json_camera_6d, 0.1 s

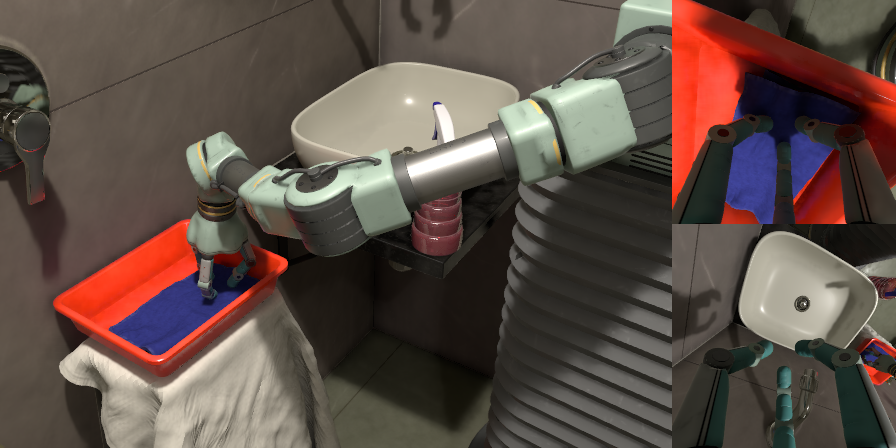R 159 -528 1404, 1 84 54, -61 43 -66, 30, tips 0 -23 147, 20 12 147, -20 12 147. L -196 96 1272, -9 78 61, 97 -8 25, 30, tips 0 23 146, 20 -11 147, -20 -12 147. Camera 1482, -1 -84 -54
{"right": {"position": [0.159, -0.528, 1.404], "rotation": [0.789, 0.324, -0.522, -0.614, 0.431, -0.661], "gripper": 0.030, "thumb": [0.000, -0.023, 0.147], "index": [0.020, 0.012, 0.147], "middle": [-0.020, 0.012, 0.147]}, "left": {"position": [-0.196, 0.096, 1.272], "rotation": [-0.245, -0.615, 0.749, 0.965, -0.084, 0.247], "gripper": 0.030, "thumb": [0.000, 0.023, 0.146], "index": [0.020, -0.011, 0.147], "middle": [-0.020, -0.012, 0.147]}}

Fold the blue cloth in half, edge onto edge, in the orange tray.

{"right": {"position": [0.159, -0.528, 1.404], "rotation": [0.789, 0.325, -0.521, -0.615, 0.430, -0.661], "gripper": 0.030, "thumb": [0.000, -0.023, 0.147], "index": [0.020, 0.012, 0.147], "middle": [-0.020, 0.012, 0.147]}, "left": {"position": [-0.190, 0.098, 1.270], "rotation": [-0.244, -0.603, 0.760, 0.965, -0.069, 0.254], "gripper": 0.031, "thumb": [0.000, 0.023, 0.147], "index": [0.020, -0.011, 0.147], "middle": [-0.020, -0.011, 0.147]}}
